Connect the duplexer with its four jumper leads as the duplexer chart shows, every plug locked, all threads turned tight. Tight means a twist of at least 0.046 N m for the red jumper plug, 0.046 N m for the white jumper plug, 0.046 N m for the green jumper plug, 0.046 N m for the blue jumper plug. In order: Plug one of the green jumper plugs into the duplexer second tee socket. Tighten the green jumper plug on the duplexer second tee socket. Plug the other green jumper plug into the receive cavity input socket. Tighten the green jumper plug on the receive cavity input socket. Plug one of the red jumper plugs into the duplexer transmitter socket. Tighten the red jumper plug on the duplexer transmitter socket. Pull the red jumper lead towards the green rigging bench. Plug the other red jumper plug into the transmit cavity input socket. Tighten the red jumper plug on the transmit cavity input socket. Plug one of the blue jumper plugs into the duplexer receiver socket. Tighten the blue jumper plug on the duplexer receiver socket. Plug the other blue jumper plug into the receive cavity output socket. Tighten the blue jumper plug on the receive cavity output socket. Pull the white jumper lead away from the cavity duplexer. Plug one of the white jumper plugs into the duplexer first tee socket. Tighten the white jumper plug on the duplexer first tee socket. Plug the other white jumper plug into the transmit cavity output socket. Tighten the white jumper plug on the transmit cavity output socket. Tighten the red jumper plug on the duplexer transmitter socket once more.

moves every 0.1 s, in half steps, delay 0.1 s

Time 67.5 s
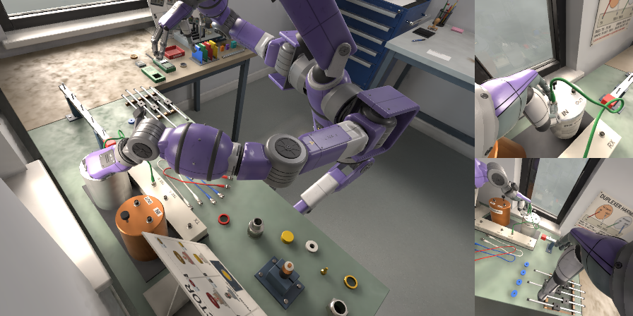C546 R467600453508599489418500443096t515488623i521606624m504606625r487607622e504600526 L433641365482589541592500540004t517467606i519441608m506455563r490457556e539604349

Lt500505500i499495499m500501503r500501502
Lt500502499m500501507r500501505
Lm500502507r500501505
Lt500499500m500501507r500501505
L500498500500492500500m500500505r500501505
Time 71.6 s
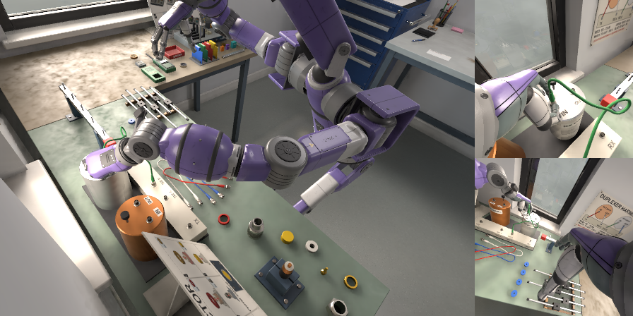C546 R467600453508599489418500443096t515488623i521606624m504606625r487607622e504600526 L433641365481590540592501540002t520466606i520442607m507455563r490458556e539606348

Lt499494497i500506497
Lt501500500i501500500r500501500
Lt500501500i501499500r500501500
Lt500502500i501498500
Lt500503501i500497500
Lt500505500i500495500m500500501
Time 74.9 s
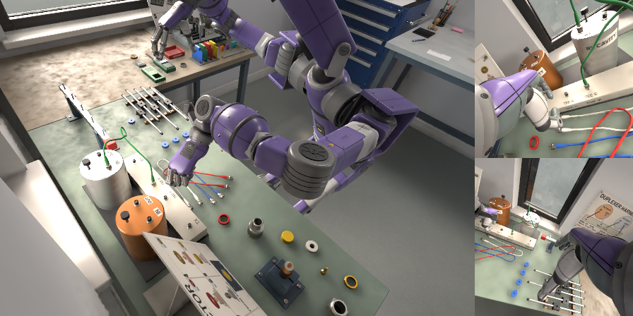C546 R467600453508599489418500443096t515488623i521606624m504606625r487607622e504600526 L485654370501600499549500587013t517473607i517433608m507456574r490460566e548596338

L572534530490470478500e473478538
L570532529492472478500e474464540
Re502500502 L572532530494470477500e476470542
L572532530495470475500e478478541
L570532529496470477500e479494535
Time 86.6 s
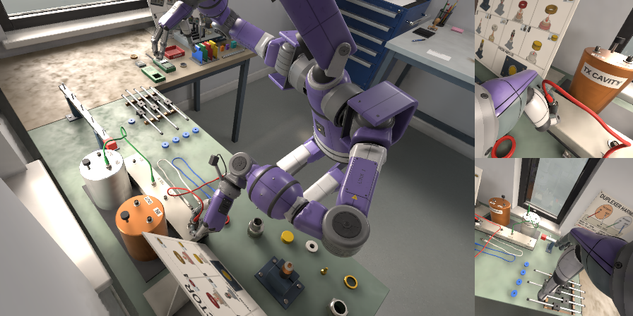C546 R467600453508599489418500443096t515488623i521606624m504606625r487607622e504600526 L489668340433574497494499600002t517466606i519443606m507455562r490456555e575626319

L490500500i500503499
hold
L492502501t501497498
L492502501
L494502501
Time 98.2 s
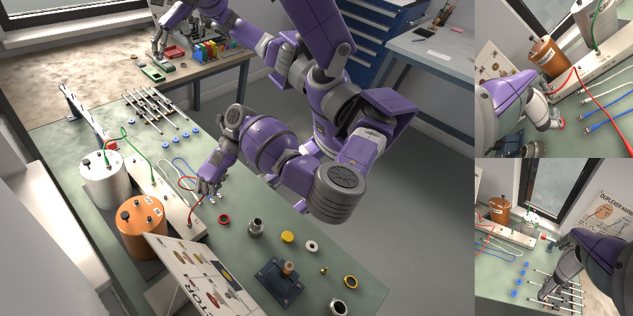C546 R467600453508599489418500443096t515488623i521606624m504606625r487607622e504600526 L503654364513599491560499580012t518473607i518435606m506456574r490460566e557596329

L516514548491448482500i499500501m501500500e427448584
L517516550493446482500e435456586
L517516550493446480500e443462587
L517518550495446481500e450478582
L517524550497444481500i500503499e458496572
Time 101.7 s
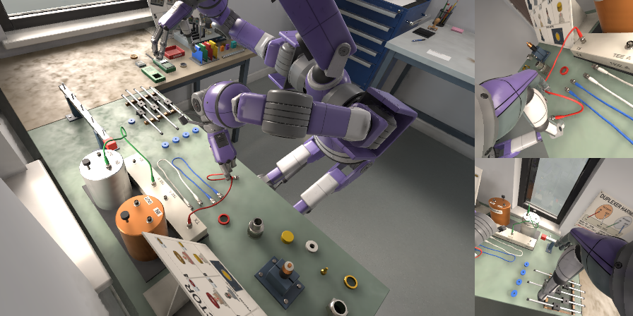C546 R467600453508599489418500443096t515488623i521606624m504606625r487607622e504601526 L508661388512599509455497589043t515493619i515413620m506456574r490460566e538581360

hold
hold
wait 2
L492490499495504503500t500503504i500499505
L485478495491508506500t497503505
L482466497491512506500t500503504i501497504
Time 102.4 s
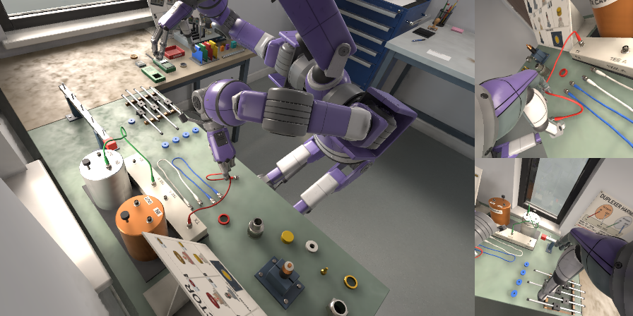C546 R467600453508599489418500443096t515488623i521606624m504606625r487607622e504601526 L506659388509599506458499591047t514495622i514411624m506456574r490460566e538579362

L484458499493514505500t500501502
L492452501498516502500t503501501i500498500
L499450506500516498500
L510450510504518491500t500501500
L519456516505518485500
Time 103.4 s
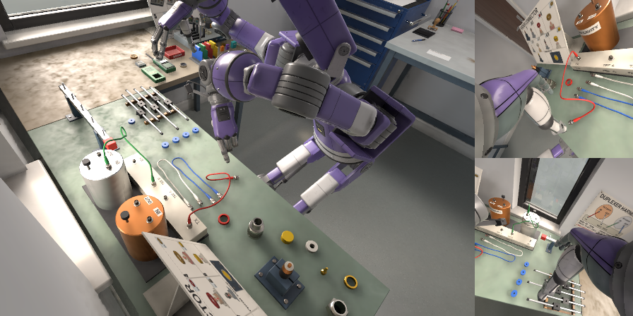C546 R467600453508599489418500443096t515488623i521606624m504606625r487607622e504600526 L509640391520598503480501598049t515497624i515409625m506456574r490460566e542569364

hold
hold
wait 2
L533500520501502494500t500497497i500506492
L564506538504506489500t501492490i501512483
L570528537505508485500t501488483i501511484
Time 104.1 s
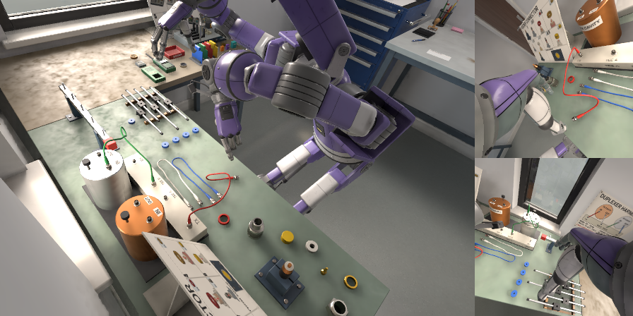C546 R467600453508599489418500443096t515488623i521606624m504606625r487607622e504600526 L516641395524597504483500598041t515493621i515417618m506456574r490460566e543569364

L561556523503510482500t501491485i502509490
L536580505503508482500t500490491i501510497
L512590488503506486500t501490497i501507500
L501586482502504490500t501489499i500505500
L497574481501504492500t500498500i500504500
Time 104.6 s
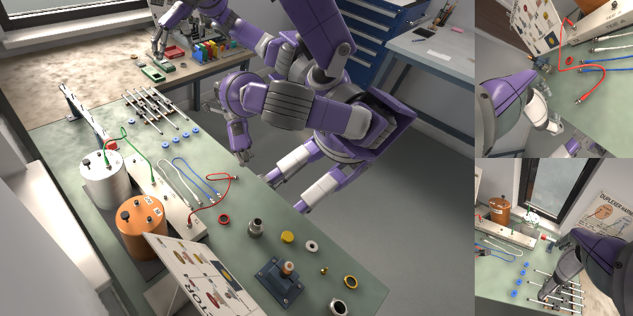C546 R467600453508599489418500443096t515488623i521606624m504606625r487607622e504601526 L525661396538593504489500599018t517476607i517430608m506456574r490460566e537581363

L496554487t500501500e488554486
L498536491500502498500t500502500e495538485
L499520494500502498500t500497500i500501500
L500508498t500499500
Lt500497499i500504499m500500499r500500499
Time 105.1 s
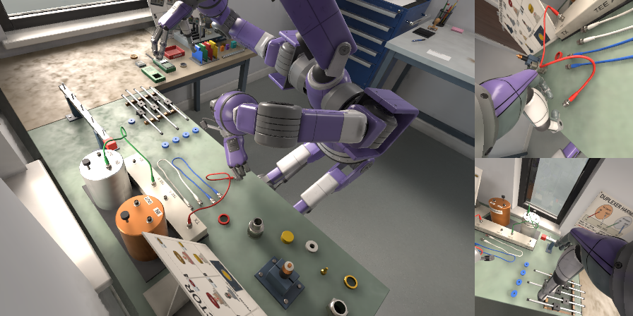C546 R467600453508599489418500443096t515488623i521606624m504606625r487607622e504600526 L525670393541591504491500600016t517475607i517433608m506456574r490460566e535589361

L500500500t500499500i500501500m501500500r500500501
Lt500498499i500502499m500500499r499500500
Lt501499500i500499500m500500501r500500501
Li500499500
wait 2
L496508499
L494516499
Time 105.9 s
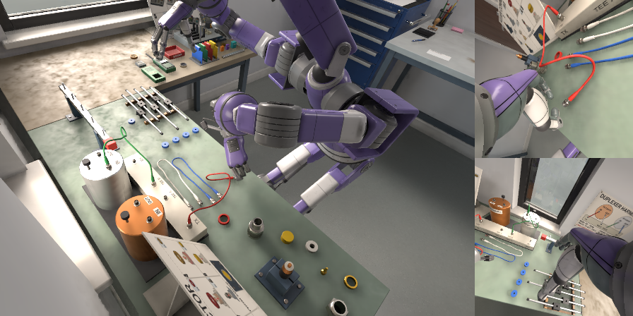C546 R467600453508599489418500443096t515488623i521606624m504606625r487607622e504600526 L525671393540591504491500600013t518473606i517434608m506456574r490460566e535590361

L494520497
L492520497e496524497
L492522497e497528495
L494520497
L498518500
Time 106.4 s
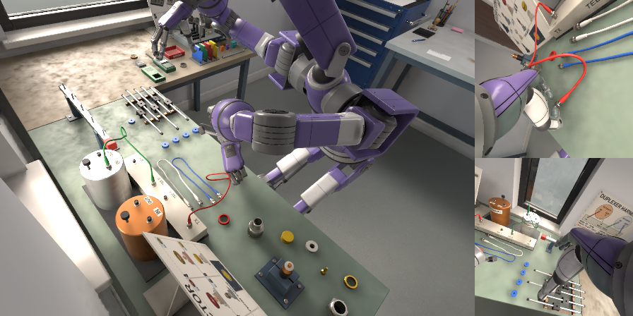C546 R467600453508599489418500443096t515488623i521606624m504606625r487607622e504600526 L523676393541591504491500600013t518473606i517434608m506456574r490460566e534594361

L498516502e499522496
L498512500
L500508500
hold
hold
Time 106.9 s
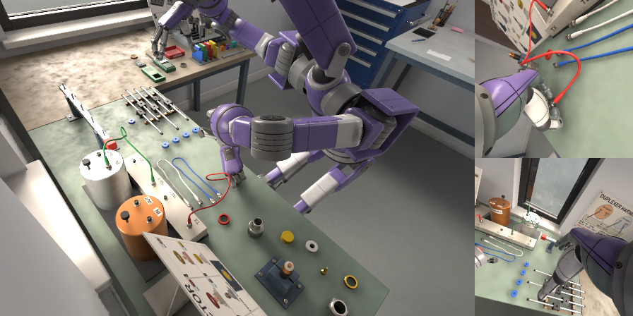C546 R467600453508599489418500443096t515488623i521606624m504606625r487607622e504600526 L523679393540591504491500600013t518473606i517434607m506456575r490460566e534599361

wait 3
L500502500t500495500i501504501
hold
hold
Li500505500
Lt500499500
L502500500t500499500i500504500
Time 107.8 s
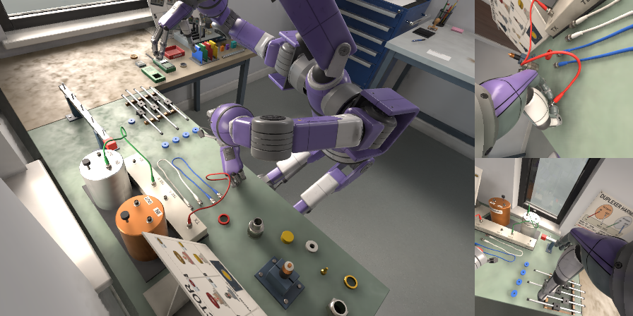C546 R467600453508599489418500443096t515488623i521606624m504606625r487607622e504601526 L523679392540591503491500600005t518468606i518439607m506456574r490460566e534599361

Lt500497500i500502501
Lt500498499i500502499m500500499r500500499
Lt501492496i502508496m500500497r500500497
Lt502487492i503513492
Lm500500497r500500497
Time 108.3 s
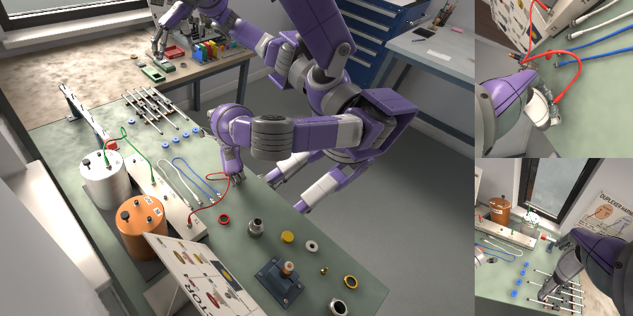C546 R467600453508599489418500443096t515488623i521606624m504606625r487607622e504601526 L523679393540591504491500600002t518466606i519442607m506456573r490460565e534598361

Lt501491496i501510495m500500497r500500497
Lm500500497r500500497
Lt501490496i498511495m500500497r500500497
Lt502488494i500513493m500500497r500500497
L500502500t503486493i501514492m500500497
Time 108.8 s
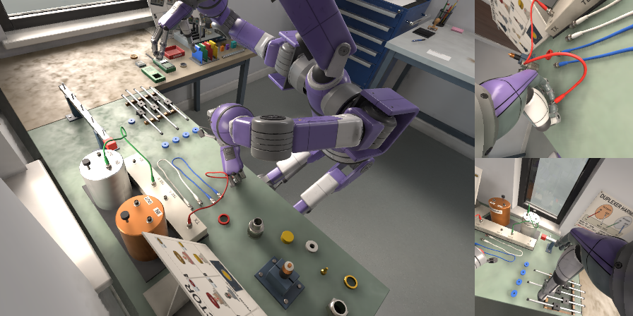C546 R467600453508599489418500443096t515488623i521606624m504606625r487607622e504601526 L523678393540591504491500600001t517465605i521442607m506456569r490460560e534598361

L500498500500500502500t502488494i502512493m500500497r500499497
L498482498500500512500t502493497i502508496m500500497
L497464495498498524500t501494497i501507496m500500497r500499498
L490456486497496526500m500499498r500499499
L482454474498496522500
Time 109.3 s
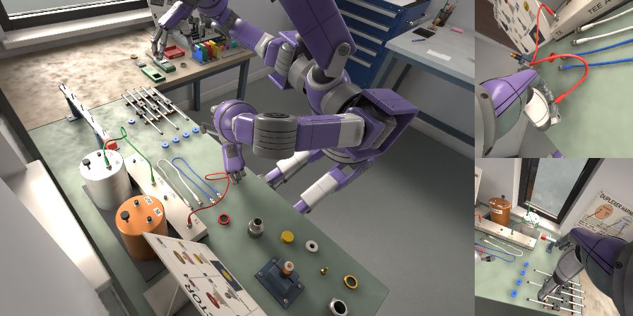C546 R467600453508599489418500443096t515488623i521606624m504606625r487607622e504601526 L522675392531595503491500600001t518465606i519442608m506456564r490459557e535594359

L478452467498496520500r500498499
L476452465496494520500
L472452462496494520500t500492497i501508496
L471450460496494520500
L470446456496494520500e531460477
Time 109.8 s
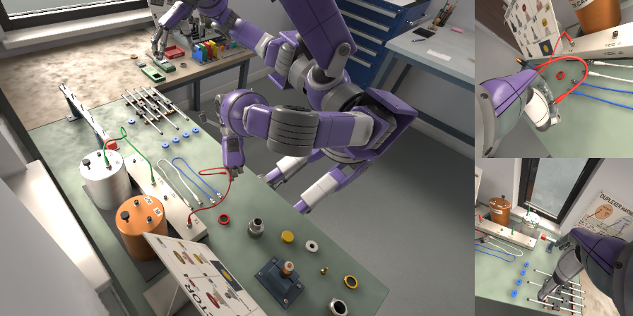C546 R467600453508599489418500443096t515488623i521606624m504606625r487607622e504601526 L515662383511599502486500599002t518465606i518442608m506455563r490457555e542584351

L468446453496494522500e532460480
L464444451493492525500
L463446448493492525500
L460446444493492527500
L456450439492492531500
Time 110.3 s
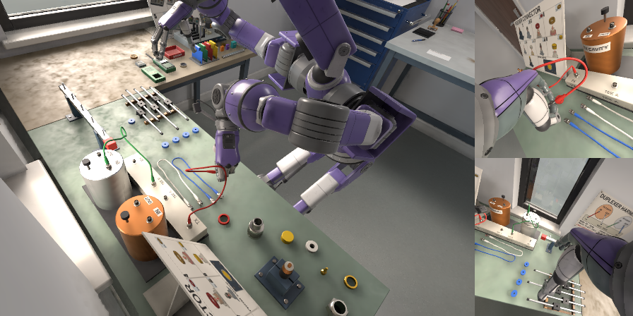C546 R467600453508599489418500443096t515488623i521606624m504606625r487607622e504601526 L503645369487599497479500598001t517465606i518442608m506455563r490456555e552573343

L455458437492490533500
L453464434490490533500t501491496i502510495e523488484
L452474432490490533500i502509495e520498481
L450484430489490535500t501490495i502511494e511524474
L452494432488490534500t502488494i503512493e505536472
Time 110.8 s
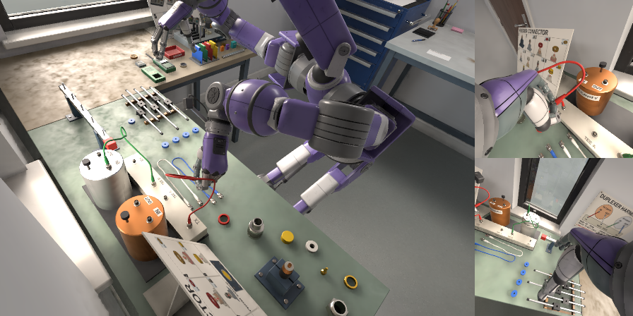C546 R467600453508599489418500443096t515488623i521606624m504606625r487607622e504600526 L490635352461591488471500596001t517465606i518442608m506455563r490456555e557571339

L451500434488490532500t502486493i503514492e501546474
L454502439488490530500t502485492i502515491
L462504444489492526500t502483490i498516489
L471502460490494521500t503483490i502517489e496528491
L480502474493496515500e498528489
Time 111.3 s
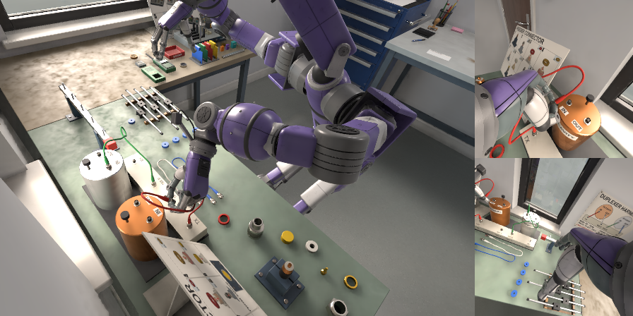C546 R467600453508599489418500443096t515488623i521606624m504606625r487607622e504601526 L477634334439575476463499593001t516465606i518442609m506455563r490456555e558581333

L488502486497498508500t503485491i503516490e499522492
L495502493497498504500t503486492i502514491
Lt502491495i502510494m500499499
L498500500500500502500t502492496i502509495
hold
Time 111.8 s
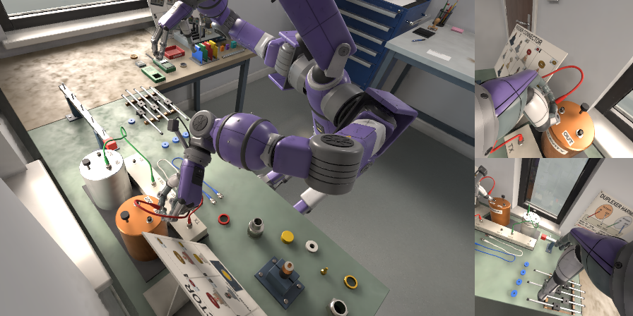C546 R467600453508599489418500443096t515488623i521606624m504606625r487607622e504601526 L473634330434570471460500592001t517465606i520442609m506455562r490456555e557586332

L500500500
hold
hold
L483500495494502513500e498542487
L468500488489500526500e495582483
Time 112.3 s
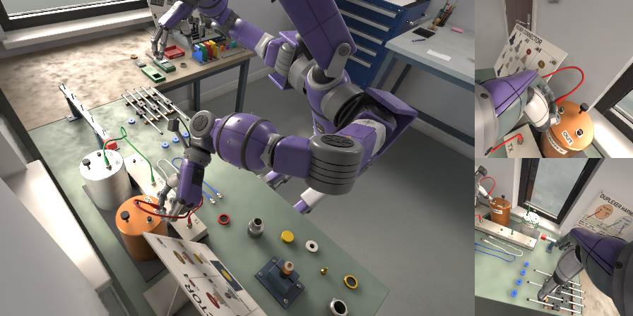C546 R467600453508599489418500443096t515488623i521606624m504606625r487607622e504600526 L473634330433568471461500592002t517465606i519442609m506454562r490456555e557589331

L465506481486498530500t501491496i501510495m500500501e492592488
L466510484487500526500t502489495i502511494e492578497
L477510490493500517500t502487493i503513492e496552499
L491512496497500508500t502485492i503514491
L498510500t502486493
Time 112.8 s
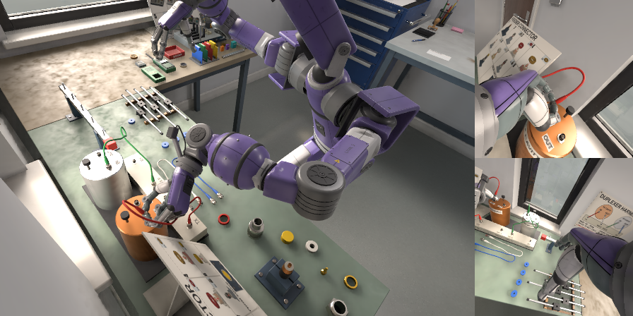C546 R467600453508599489418500443096t515488623i521606624m504606625r487607622e504601526 L465635327421551466460500592002t517465606i519442609m506454563r490456555e555605329

L502510500t502488494i503512493
L504508503t501491496i502509495m500500499
L506502503
L508500503e505510497
L509500504500500498500e507514495
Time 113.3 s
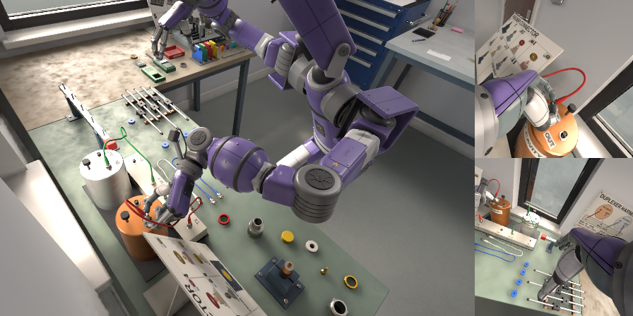C546 R467600453508599489418500443096t515488623i521606624m504606625r487607622e504601525 L465637327421550466460500592002t517465607i520443609m506454562r490456555e555607329

L511502504503500496500e507512495
L511502504503500496500t502489494i502511493m500500501e505512497
L509502504501500496500t502487493i502513491
Lt502486492i502515490
Lt502484491i501516490
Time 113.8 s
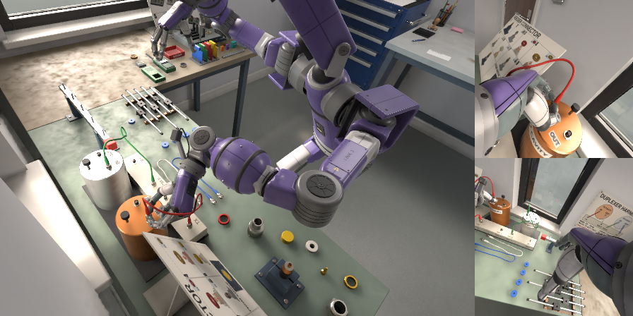C546 R467600453508599489418500443096t515488623i521606624m504606625r487607622e504600526 L467638328422553467461500592002t518465607i522443609m506454563r490456555e557610328

L504498501t502482490i499517489
Lt503482489i502518488
Li503518487
hold
hold
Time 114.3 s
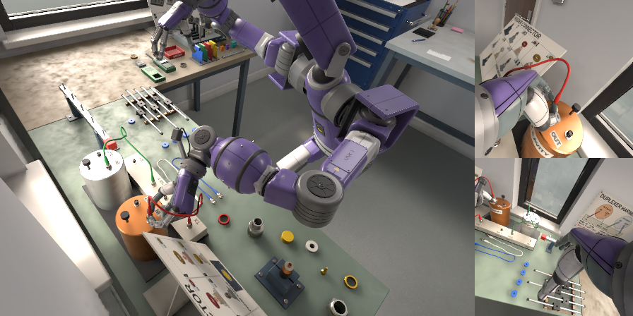C546 R467600453508599489418500443096t515488623i521606624m504606625r487607622e504600526 L467637328422553466460500592002t517465607i519442610m506454563r490456555e557610328

L502500502504500501500t502483490i503517488
L500502500508500501500t501486492i502514490e505514497
Lt501488493i502512492e502516498
L500502500t501490494i501511493
L498504500t501492496i500508495e500510502
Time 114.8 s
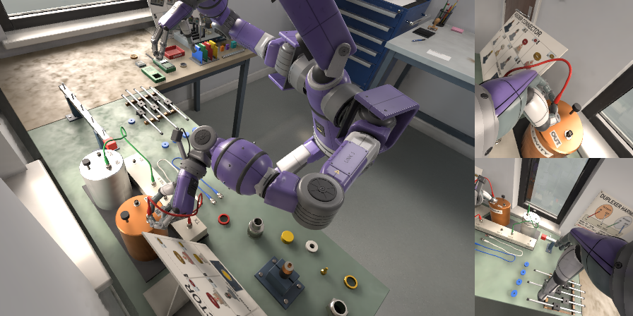C546 R467600453508599489418500443096t515488623i521606624m504606625r487607622e504601526 L467638328422553468460497592002t517465607i521442610m506454563r490456555e557612328

L498506500t500495497i499506496e500512502
L500506502r500501501e500512502
L500504502t500496498m500501501e502514500
Li501505497m500501502r500501502e502514500
Li501506497m500501503r500501502
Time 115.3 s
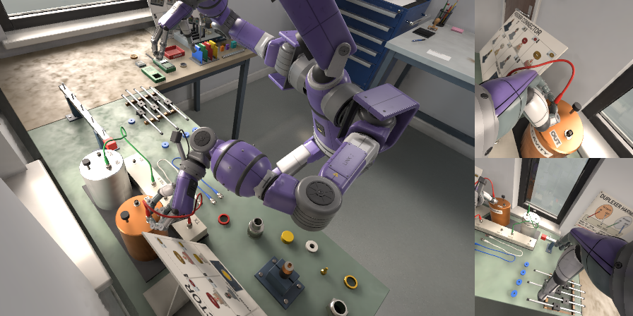C546 R467600453508599489418500443096t515488623i521606624m504606625r487607622e504601526 L467639328422553468460497592002t517466607i518442609m506455563r490457556e557615328

Lt500495498
Li502507496m500500501
Lt500494497m500500499r500499499
Lm500500498
Lt499495498i500506497
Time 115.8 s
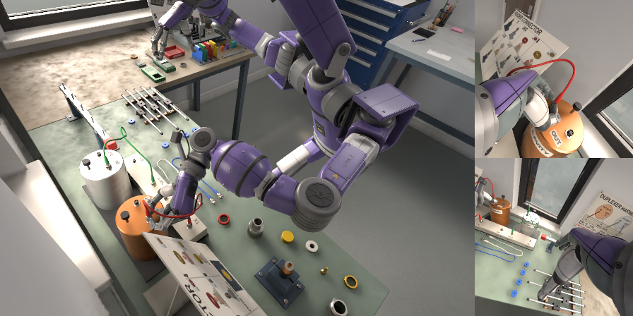C546 R467600453508599489418500443096t515488623i521606624m504606625r487607622e504601526 L467639328422553468460497592002t517466607i519442609m506456565r490458557e557616328

Lt500499500i500502499m500500501r500501500
Lt500501500i500499500r500501501
Lt500502500
Lt500503500i500498500
Lt500503500i499498499
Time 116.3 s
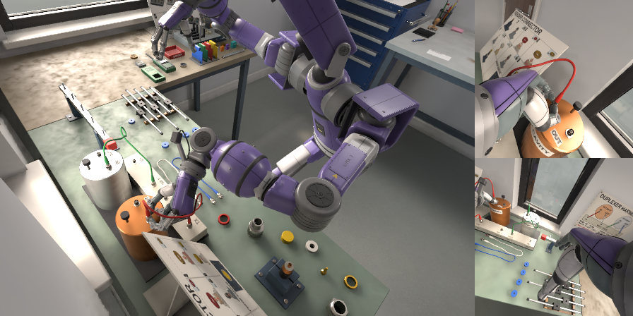C546 R467600453508599489418500443096t515488623i521606624m504606625r487607622e504601526 L467639328422553468461497592004t517467607i519440609m506456566r490458558e557616328

Lt500506501i499493499m500500501r500500501
Lt501503500i499494499m500501505r500501504
Li499497499m500500506r500501506
Lt500499499m500500506
Lm500500504r500501504
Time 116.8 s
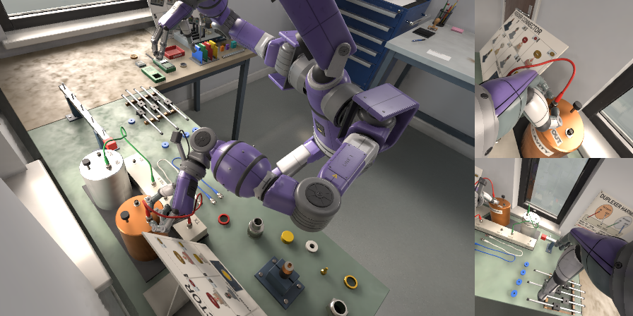C546 R467600453508599489418500443096t515488623i521606624m504606625r487607622e504601526 L467639328422553468461497592011t518471607i517435608m506456571r490459563e557616328

Li500501500m500500502
L500500500501500496500m500500502r500500502
L494500497508494477500m500500501
L491498496515490454500
L494498499520494445500
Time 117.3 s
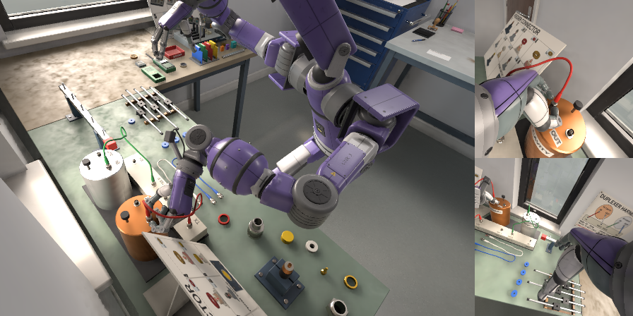C546 R467600453508599489418500443096t515488623i521606624m504606625r487607622e504601526 L467639327430564468457498590009t517470606i517435608m506456574r490460566e555615330

L500498500526498448500
L500496500528500446500
L500498502526500450500
L500500502516500470500
hold
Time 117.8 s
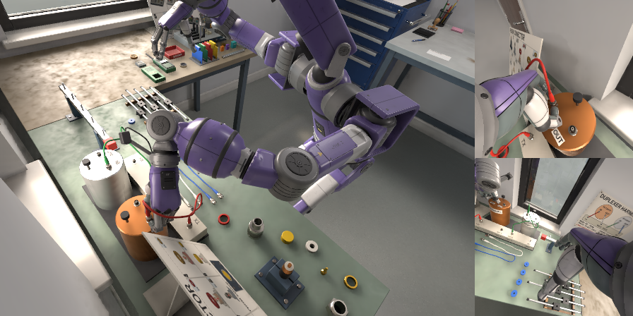C546 R467600453508599489418500443096t515488623i521606624m504606625r487607622e504601526 L468640328469594485456499590009t517470606i517435608m506456574r490459566e544607341

hold
hold
hold
L498500498498502500500t500498500i500503500
L498500498t501496500i501505500
Li501505500
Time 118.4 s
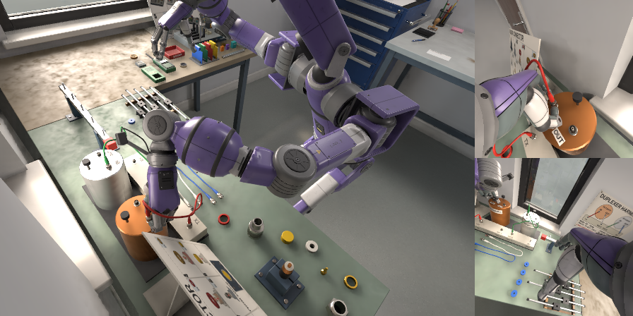C546 R467600453508599489418500443096t515488623i521606624m504606625r487607622e504601526 L468640328471595486456500590008t517470606i518437608m506456574r490459566e543606343

L498502500t500497500i501505500
Lt500502500i501505500
Lt500500499i500503498
L500502500t501493496i501508495m500500498r500500498
L500504502500504500500t501486493i502513491m500500497r500500497
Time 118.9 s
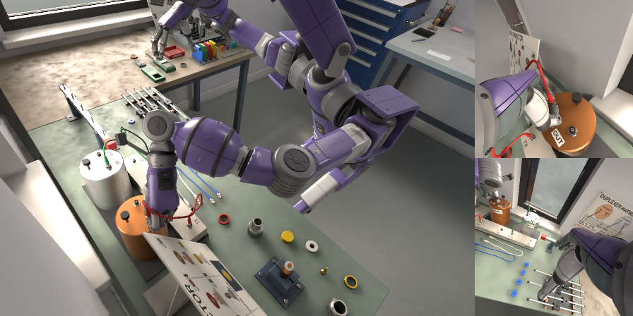C546 R467600453508599489418500443096t515488623i521606624m504606625r487607622e504601526 L468640328471595486456500590004t518468606i519442608m506456574r490459566e543606343

L500502500500530500500t502485492i503514491m500500497
L500502498500558500500t502485493i502516491m500500497r500500497e552500440
L499502496500570500500m500500497r500500497
L500502498500572498500m500500497
L500504498500572498500t502485492m500500497r500500497
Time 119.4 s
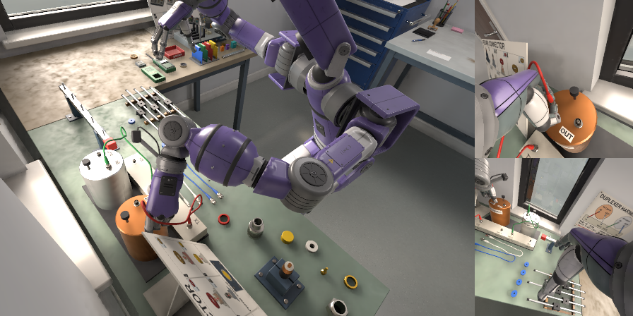C546 R467600453508599489418500443096t515488623i521606624m504606625r487607622e504600526 L467641328467594496491501600002t517466606i519442608m506456570r490459562e552606333

L500504498500572500500t502483491i504517490m500500497e557504456
L498504498502570500500
L498504500502570500500m500500497r500499497
L498504500500572500500
L498504500500568500500
